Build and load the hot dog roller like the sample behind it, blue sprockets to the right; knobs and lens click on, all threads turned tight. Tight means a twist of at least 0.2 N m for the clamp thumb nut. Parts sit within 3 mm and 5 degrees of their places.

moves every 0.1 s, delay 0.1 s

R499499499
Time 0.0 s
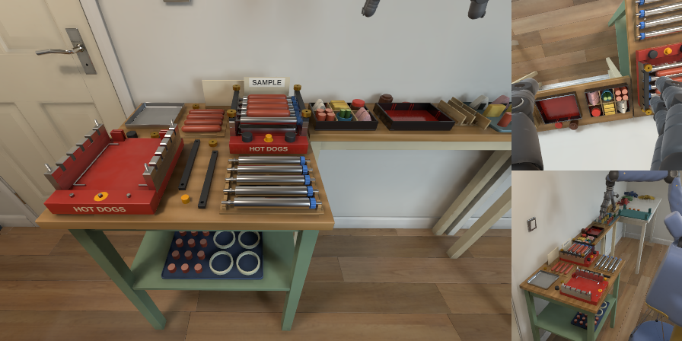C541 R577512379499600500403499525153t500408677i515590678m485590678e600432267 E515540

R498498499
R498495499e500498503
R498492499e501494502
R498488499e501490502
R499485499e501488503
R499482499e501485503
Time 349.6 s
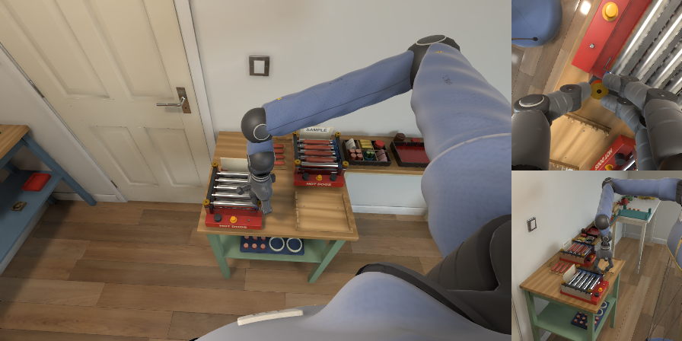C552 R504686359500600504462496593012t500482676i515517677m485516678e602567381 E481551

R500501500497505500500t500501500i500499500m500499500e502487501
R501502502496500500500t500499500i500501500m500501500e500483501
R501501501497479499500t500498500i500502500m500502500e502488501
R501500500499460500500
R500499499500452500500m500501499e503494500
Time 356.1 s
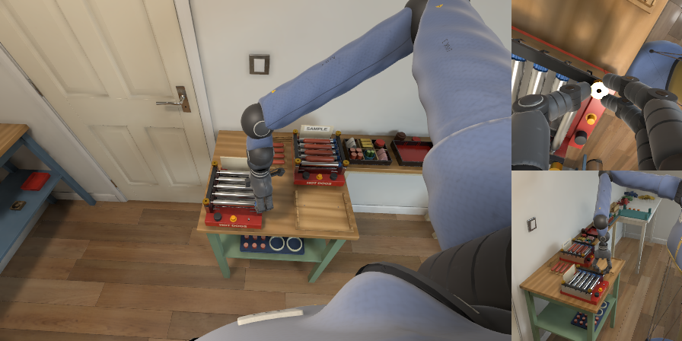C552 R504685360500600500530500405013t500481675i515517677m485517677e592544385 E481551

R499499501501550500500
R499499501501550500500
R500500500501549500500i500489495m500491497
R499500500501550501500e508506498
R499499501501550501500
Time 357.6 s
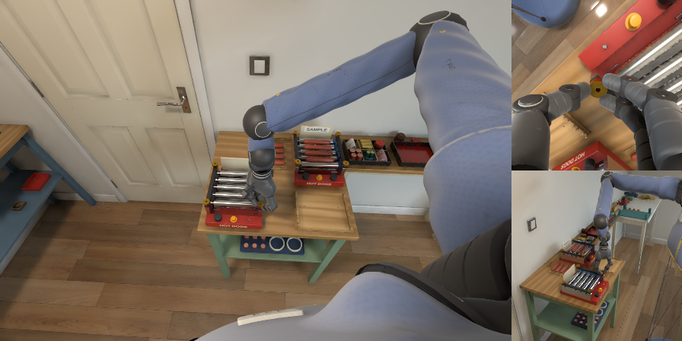C552 R505686359500600499433501574013t500481676i515516677m485515677e599556383 E481551

R500499501501523500500
hold
R501499501501501500500
hold
hold
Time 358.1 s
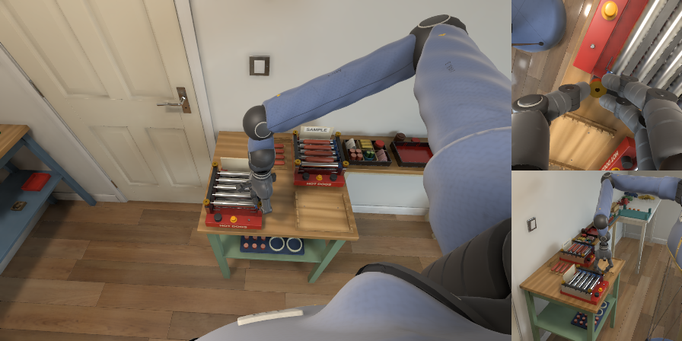C552 R505686359500600500467500594013t500480676i515516677m485515677e600558382 E481551

R500499501500501500500t500507497i500495498m500498499
Rt500501500i500499500m500499500
R500499501501502500500t500499500i500501500m500501500
R500499500501502500500t500499500i500502500m500502500
R498500498e507514497
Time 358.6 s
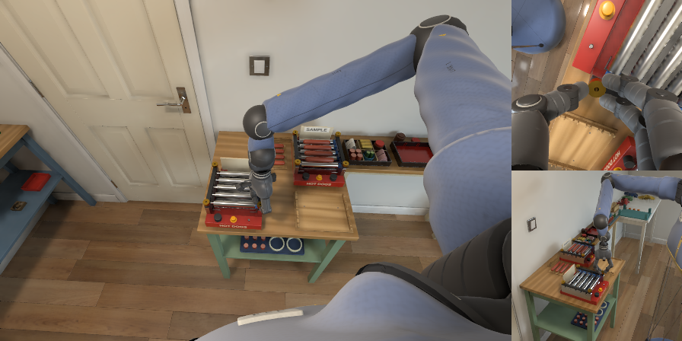C552 R505686359500600500470500595016t500477677i515517677m485515677e600558382 E481551

R494500496500501500500e512537493
R495500496500502500500e516552488
R499499498500503500500e518555484
R503499500501498500500e518548483
R504499500501479500500e512528488
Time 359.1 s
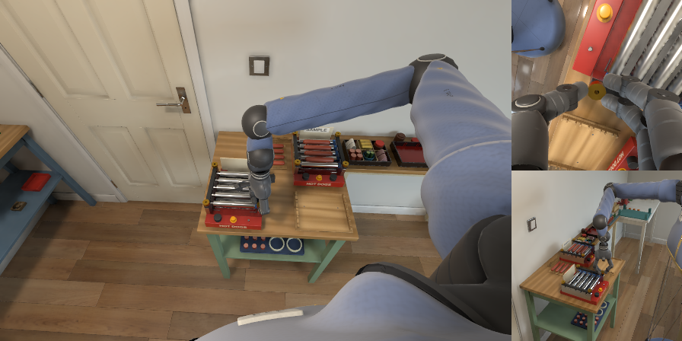C552 R504686358500600499473501596018t500477676i515518677m485517677e605576378 E481551

R502499500501461499500t500502499e506507496
R499499500500452499500
R499499500500451500500
R499498500500451500500e504495500
R500498500500451500500
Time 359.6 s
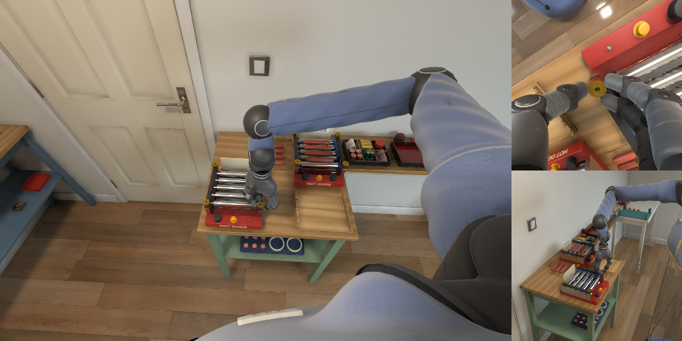C552 R505687359500600500420500560018t500477676i515519677m485517677e607583375 E481551

R499499499500451500500i500497499
R499499499500451500500
R499499499500451499500i500496499e501496501
R499499499500451499500
R499499499500450500500i500495498e501495500
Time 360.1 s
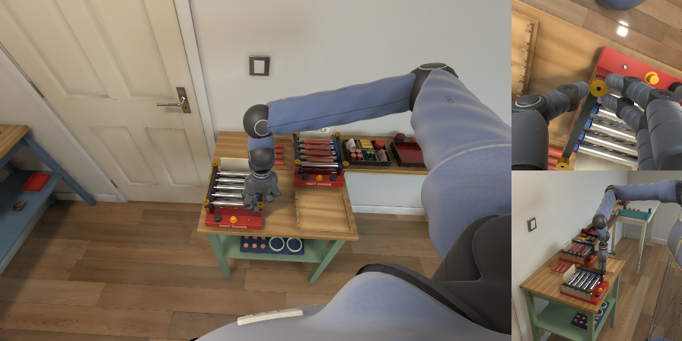C552 R504686360500600500406500466018t500478676i515520678m485517677e607580376 E481551

R499499500500451500500i500494498
R499498500500451500500
R499498499500451500500e500496500
R498499499500451499500i500494498
R498499499500451499500
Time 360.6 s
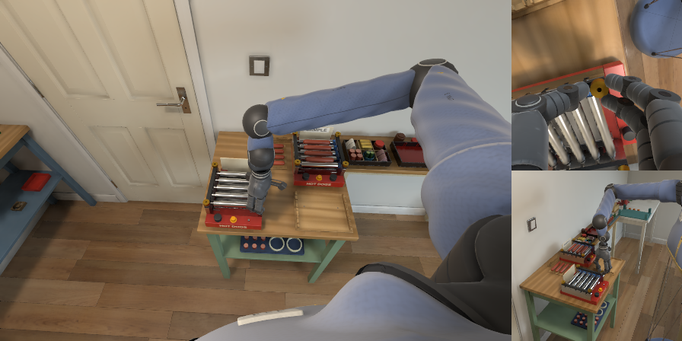C552 R504686360500600500460500408018t500479676i515520677m485517677e606578377 E481551

R499498499500451500500i500494498e502495500
R499498499500450500500
R499498499500451500500i500494498
R499499499500451500500i500494498e501495500
R499499498500451500500i500494498
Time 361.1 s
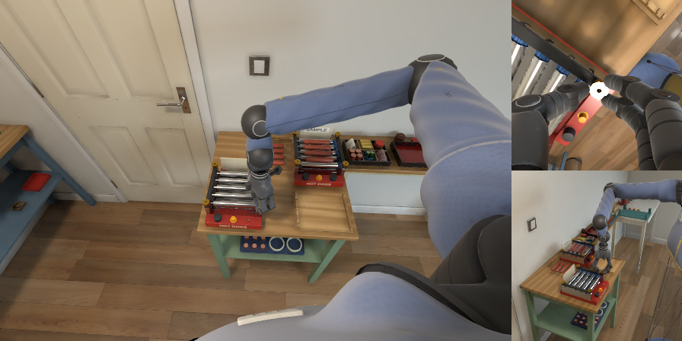C552 R503686359500600500555500417017t500479676i515518677m485517677e605576378 E481551

R499498498500451500500
R499498498500451500500m500498499e501495500
R499498499500451500500
R499498499500451500500
R499499498499452499500t500500501
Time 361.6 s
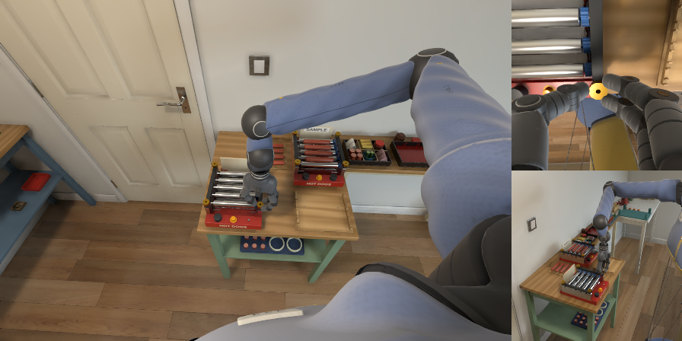C552 R503686359500600500599500483016t500479676i515517676m485517677e604573379 E481551

R500499498500452499500i500497499e501493501
R500498498500451500500t500501500i500498499
R500498498500450500500
R500499498499450500500i500499500
R500498498499453500500
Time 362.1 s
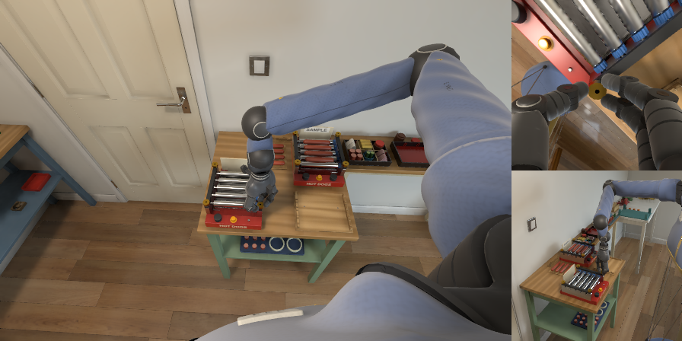C552 R504687359500600500568500573016t500478676i515515676m485517677e603571379 E481551

R500498498500468500500i500500501e502494500
R500499499500485500500t500502499m500498500
R500499499500494500500t500503499i500501500
R500499499500496500500
R500499499500496500500m500499500
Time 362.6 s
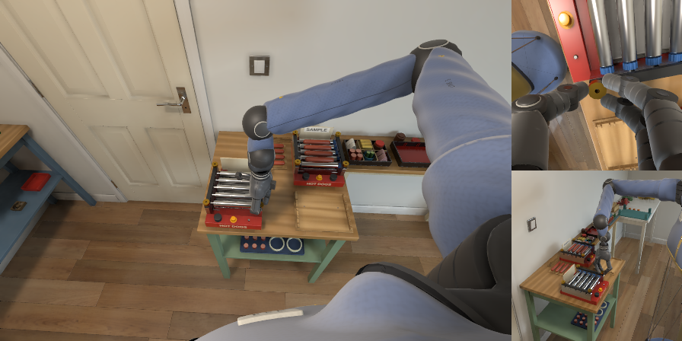C552 R504686359500600500534500594016t500478676i515516677m485516677e603569380 E481551

R500499499500496500500
R499498499500496500500
R499498499500496499500t500503499
R500499499501496499500t500504499i500501500
R500499499501496500500
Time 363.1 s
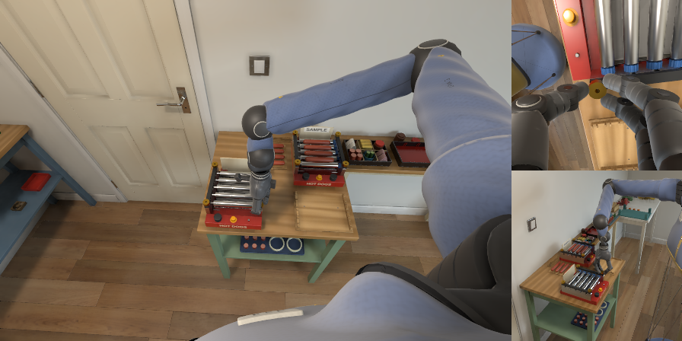C552 R504686359500600499526500596017t500478676i515517677m485516677e603569380 E481551

R500498499500496500500
R500499499500496500500
R499499499500496500500
R500499499500496500500t500504499
R500498499500496500500
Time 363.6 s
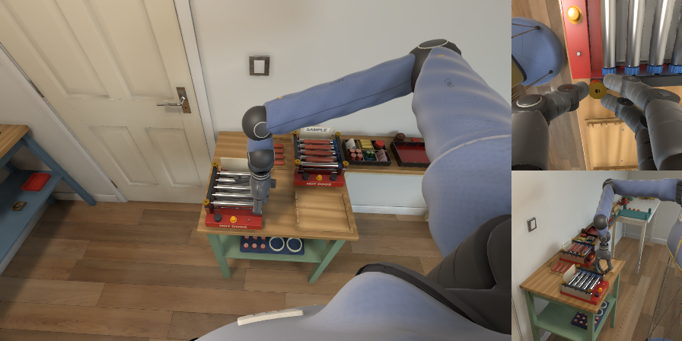C552 R504686359500600500519500598016t500479676i515518677m485516677e603569380 E481551

R500498499500496500500m500500499
R499499499500496500500
R499499499500496500500
R500499500500496500500
R500498500500496500500
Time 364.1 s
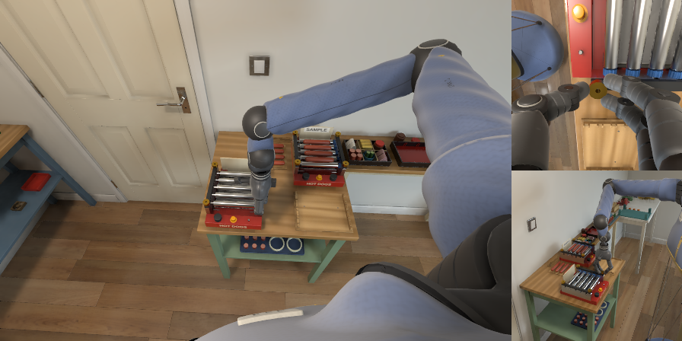C552 R504686358500600500511500599016t500479676i515518677m485517677e603569380 E481551

R499498499501496500500m500499500
R499499499501496500500m500500501
R500499500500496500500
R500499500500495500500
R497499498500495500500e497491502
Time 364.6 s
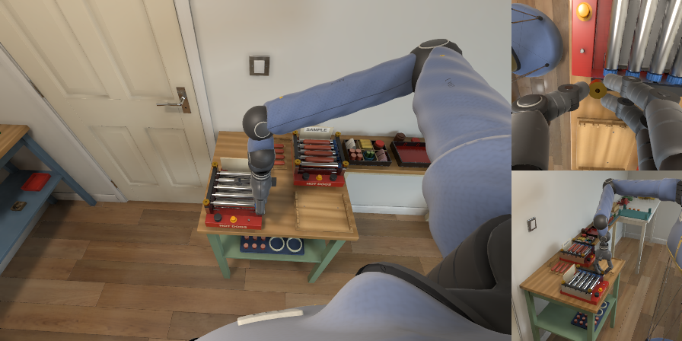C552 R504686359500600500504500600017t500479676i515518677m485517677e603569380 E481551

R494500496500495500500t500504498e486469509
R494500496500496500500e477452512
R497498498500496500500
R502497501500497500500m500497499e480445506
R504498501t500502499e484453504
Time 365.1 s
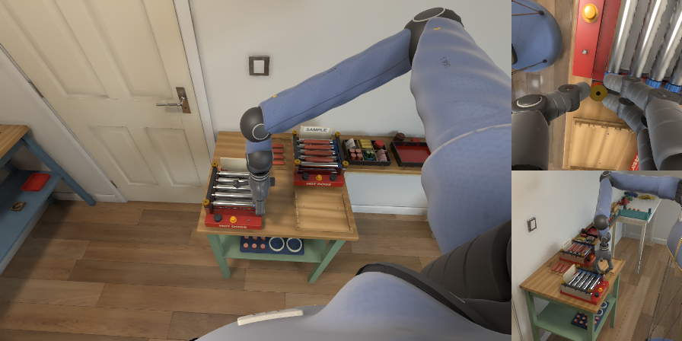C552 R503687358500600500496500600016t500480675i515518677m485519678e596555383 E481551

Rt500501500m500496498e490470502
hold
hold
R497501496499498500500t500499500i500498501m500502501e478474503
R497500497500496500500m500503501e454441505
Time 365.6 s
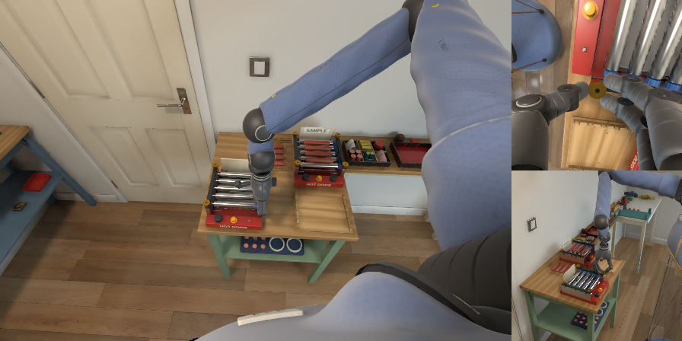C552 R505688359500600500495500600016t500479676i515518677m485516676e591543385 E481551

R499497499500496499500t500501500i500501501m500501501e452438502
R500496499500496499500t500505498i500499499m500497499e463457498
R502498498500499500500e476472497
R503498500500517501500t500505499m500496499e496489498
R501498500500537501500i500498499m500495499
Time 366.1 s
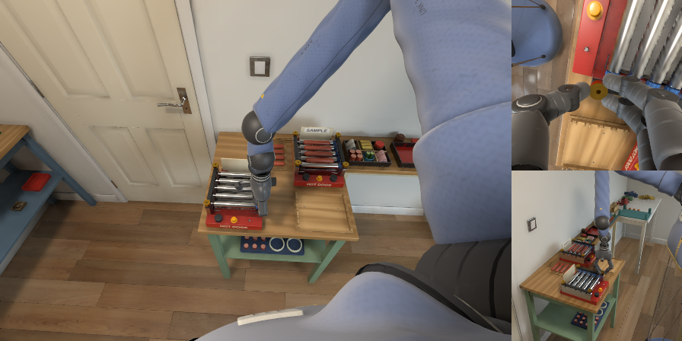C552 R505687358500600500492500600015t500480675i515517677m485518677e569519386 E481551

R500499499500547500500t500506499i500497499e519519501
R498499499500548500500t500507498i500496499e539543501
R498499499501548500500t500509497i500495499m500496499e546551500
R500499500501549500500t500509496i500493498m500495498
R499499500501549500500t500511496m500494498
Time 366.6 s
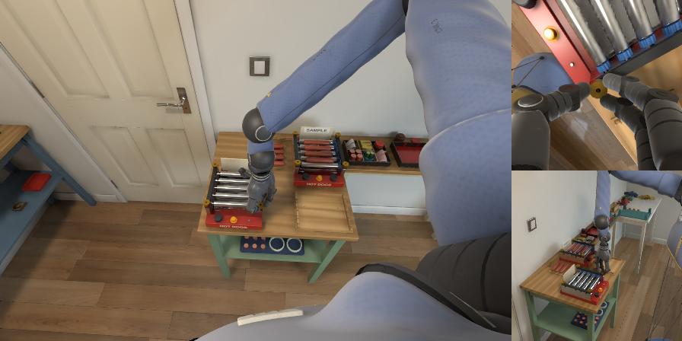C552 R504687358500600500569500572014t500480676i515517677m485515677e582531386 E481551

R497499500501550500500m500495498
R498499500501550500500e509512499
R499499500500550500500
R499499500500548500500t500510496i500493497e508508499
R499499500501549500500
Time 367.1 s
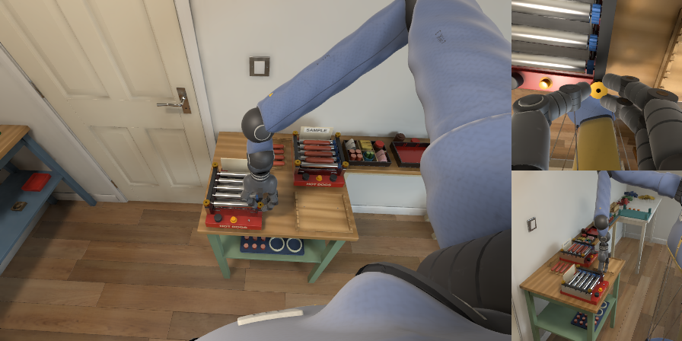C552 R504687359500600500599500489013t500481676i515517677m485515677e587538386 E481551

R499499500501549500500
R499499500501549500500e508509499
R500499500500549500500
R500499500500549500500
R500499500501550500500e508509498
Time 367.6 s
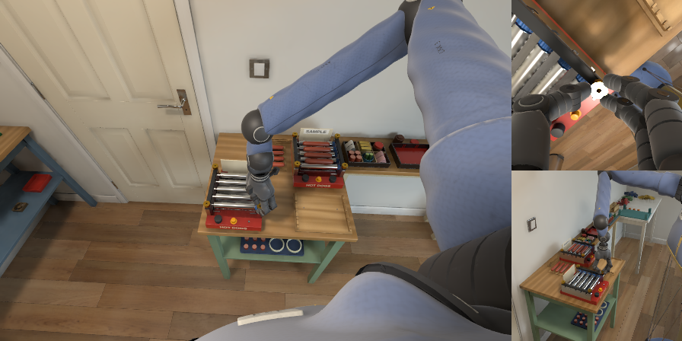C552 R503689359500600500561500421013t500481676i515517677m485516677e590545385 E481551

R500499500501549500500
R500499500501549500500e507508498
R500499500500549500500
R500499500500549500500e508508498
R500499500501549500500
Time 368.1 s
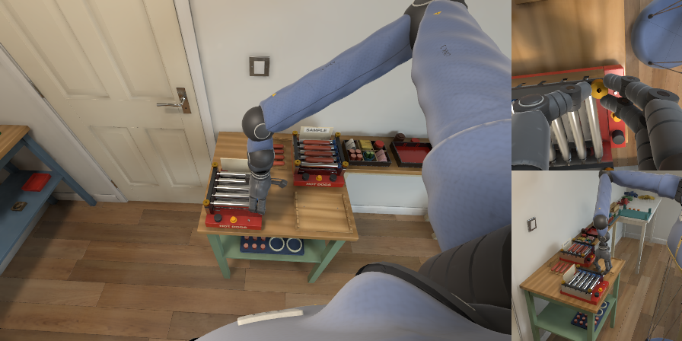C552 R504687360500600500466500406013t500482676i515518677m485516677e593547385 E481551

R500499500501549500500e507507498
R500499500501550500500
R500498500501549500500
R499499500500549500500e508508498
R499499500500549500500
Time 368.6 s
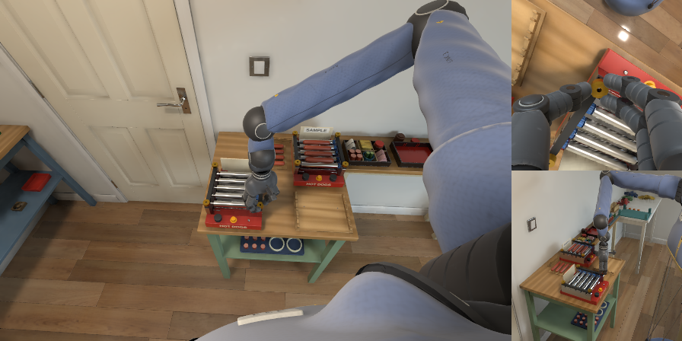C552 R505687360500600500405500468013t500482675i515518677m485516677e596551384 E481551

R499498500501550500500e506506498
R499499500501549500500
R499499500501549500500e507506498
R499499500501549500500
R499499500501550500500
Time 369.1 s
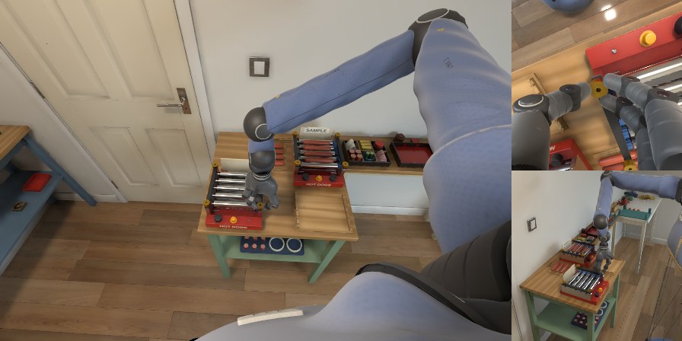C552 R505688359500600499412500547013t500481676i515517677m485515677e598555383 E481551

R499499500501550500500e506507498
R499499500501541500500
R500498500501524500500
hold
R500499500
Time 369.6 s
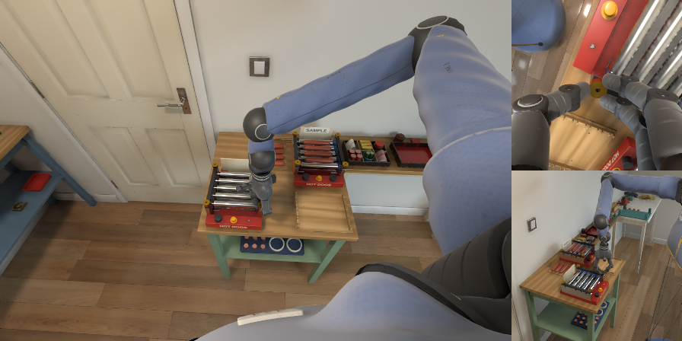C552 R505688359500600500468500595013t500480676i515516677m485515677e599558382 E481551

hold
Rt500507498i500496499m500498500
R500499500500500500500t500501500i500499500m500499500
R500499500500501500500t500499500i500501500m500501500
R500499500500502500500t500499500i500501500
R500499499500502500500
R497500497m500501500e504514497
